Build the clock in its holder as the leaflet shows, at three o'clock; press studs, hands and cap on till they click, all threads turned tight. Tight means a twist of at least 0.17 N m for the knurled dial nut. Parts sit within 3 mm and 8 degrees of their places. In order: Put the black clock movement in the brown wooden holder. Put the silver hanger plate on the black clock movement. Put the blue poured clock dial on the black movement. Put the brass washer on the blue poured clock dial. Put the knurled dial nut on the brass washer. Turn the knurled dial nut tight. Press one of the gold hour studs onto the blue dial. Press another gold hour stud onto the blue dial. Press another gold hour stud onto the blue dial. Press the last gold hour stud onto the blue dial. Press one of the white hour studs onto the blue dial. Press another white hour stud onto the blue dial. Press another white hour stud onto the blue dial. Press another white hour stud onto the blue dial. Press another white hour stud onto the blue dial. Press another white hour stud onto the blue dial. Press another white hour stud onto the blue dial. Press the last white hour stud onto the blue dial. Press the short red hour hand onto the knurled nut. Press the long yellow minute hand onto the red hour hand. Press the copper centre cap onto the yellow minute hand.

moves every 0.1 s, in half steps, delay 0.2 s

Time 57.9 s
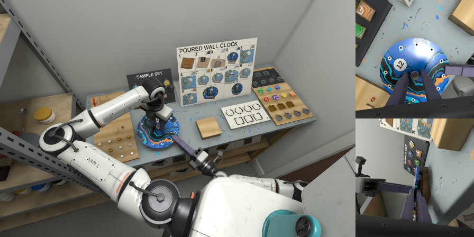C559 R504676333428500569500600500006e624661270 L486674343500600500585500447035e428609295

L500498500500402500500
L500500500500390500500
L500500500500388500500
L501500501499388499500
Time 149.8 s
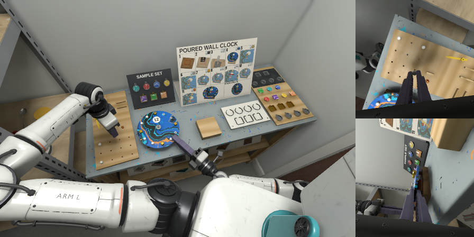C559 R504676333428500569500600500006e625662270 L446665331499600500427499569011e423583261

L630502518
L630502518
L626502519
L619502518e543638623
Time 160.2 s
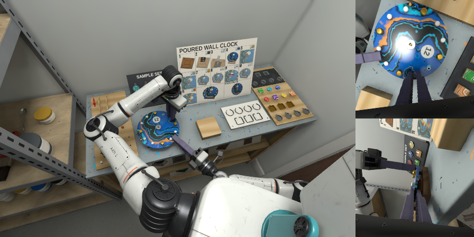C559 R504676333428500569500600500006e625662270 L501674358500600500427500569011e444625313

L500506500
L500512500
L500516500
L500520500
L500522500
hold
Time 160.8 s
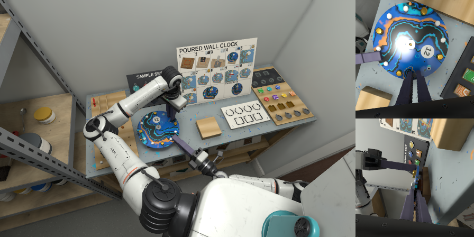C559 R504676333428500569500600500006e624662270 L501674358500600501427500569011e444625313

hold
L500510500
L500502500499500501513
L500500500
hold
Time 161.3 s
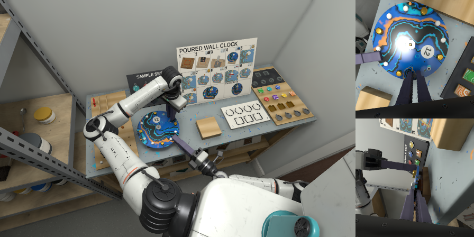C559 R504676333428500569500600500006e625662270 L501674358499600500427500569011e444626313

hold
L500498500
L500486500
L494474500
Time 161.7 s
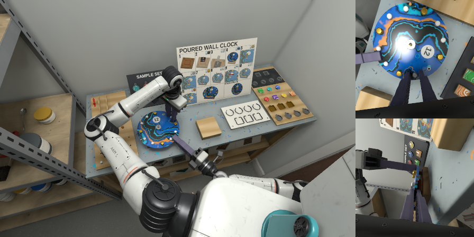C559 R504676333428500569500600500006e625662270 L501674358499600500427500569024e444626313

L466472503
L432476500
L408486473
L398498443
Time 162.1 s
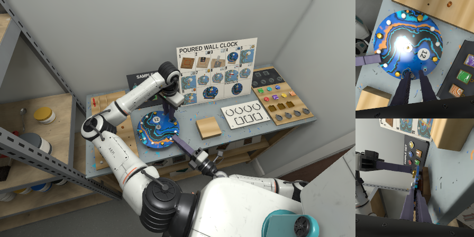C559 R504676333428500569500600500006e625662270 L494669359499600500427499569024e440622310

L399502426
L403504419499500499500
L406504416
L406504416e478402370
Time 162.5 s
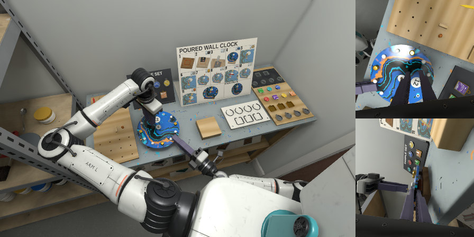C559 R504676333428500569500600500006e625662270 L472669344500600500427500569024e424605286

L406502416e494422374
L406504416e505438377
L404504415e516450383
L406504416e522464391
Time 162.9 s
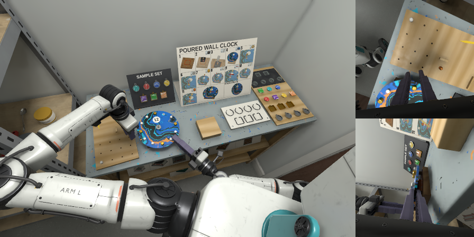C559 R504676333428500569500600500006e625662270 L451670326500600500427500569024e422587258

L411506419e525476403
L418510426e524486420
L439516445
L462518467
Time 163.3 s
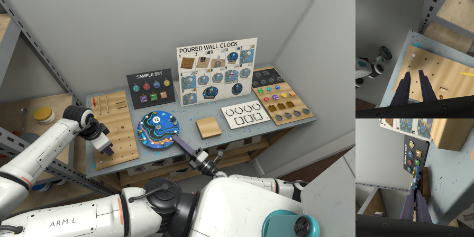C559 R504676333428500569500600500006e625662270 L432672308500600500427500569024e427581237

L482512484
hold
hold
hold
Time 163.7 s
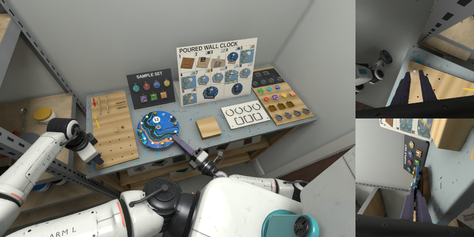C559 R504676333428500569500600500006e625662270 L427674304500600500427500569024e428581233

L499520501
L499540501
L500542500
L500532500501500501476
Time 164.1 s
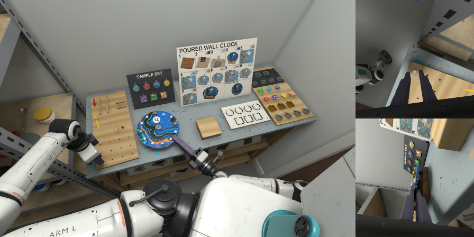C559 R504676333428500569500600500006e625662270 L427678304500600499427500569024e428582235

L500518500
L500506500
hold
hold
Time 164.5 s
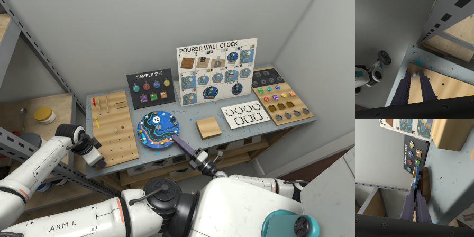C559 R504676333428500569500600500006e625662270 L427683304500600500427500569024e427582236

hold
L500498500
L500492500
L500484500
L500478500
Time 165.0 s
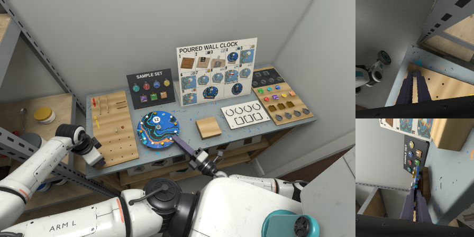C559 R504676333428500569500600500006e625662270 L427682304500600500427500569011e427582236

L503470503
L520448517e501496501
L541432538e494498517
L570450565499500499500
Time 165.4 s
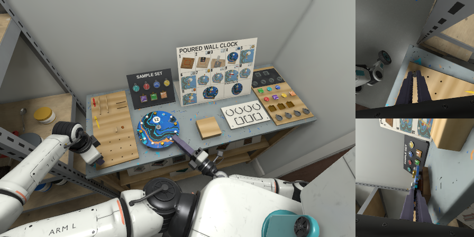C559 R504676333428500569500600500006e625662270 L428676305499600500427499569011e428581235

L591478587
L604496597
L606500598
L604502597e488570636
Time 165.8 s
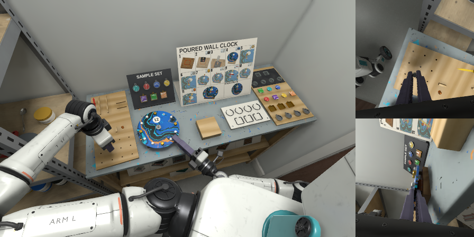C559 R504676333428500569500600500006e624662270 L444667320499600499427500569011e423583253

L603502598e499596639
L603500598
L604502597
L601504594
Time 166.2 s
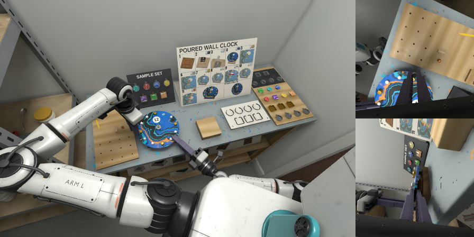C559 R504676333428500569500600500006e625662270 L467667341500600499427501569011e424603284

L596506588e584592616
L575512567e570552580
L548518543e545524546
L521514521503502500500
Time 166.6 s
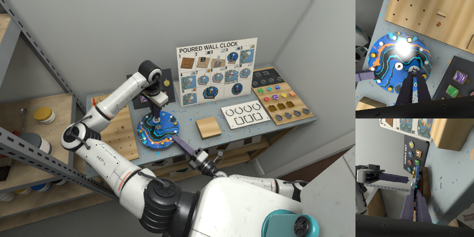C559 R504676333428500569500600500006e624662270 L488668360500600499427501568011e440623309

hold
hold
hold
hold
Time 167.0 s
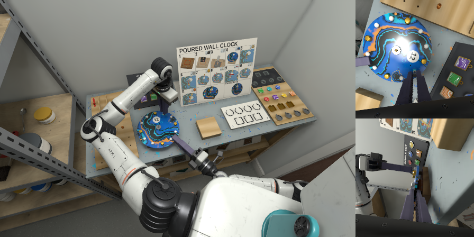C559 R504676333428500569500600500006e625662270 L492670364500600500428500569011e442624311

hold
L500508500
L500516500
L500518500
L500514500
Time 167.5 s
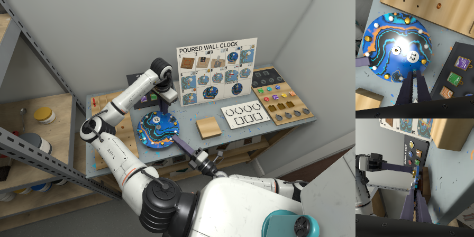C559 R504676333428500569500600500006e625662270 L492672364500600500428500569011e442625311

L500508500
hold
hold
L500506500
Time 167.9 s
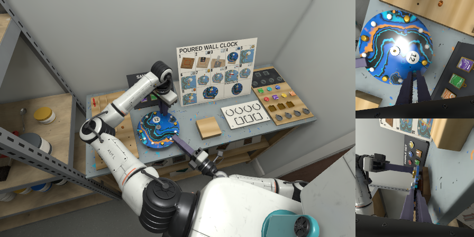C559 R504676333428500569500600500006e625662270 L492674364500600500428500569011e442625311

L500512500
L500516500
L500520500
hold
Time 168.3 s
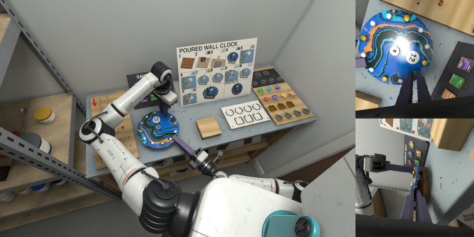C559 R504676333428500569500600500006e624662270 L492674364500600500428500569011e442625310

hold
L500510500
L500502500499500501513
L500500500
hold
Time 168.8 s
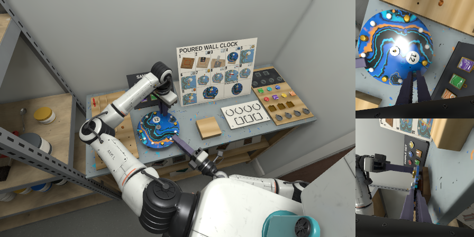C559 R504676333428500569500600500006e625662270 L492675364500600500428500569011e442625311

hold
hold
hold
L500498500
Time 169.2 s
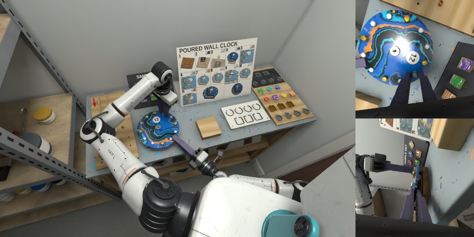C559 R504676333428500569500600500006e625662270 L492675364499600500428500569024e442625311

L500486500
L496474501500502500500
L470464507500508500500
L436462512500516503500
L404478519500522506500
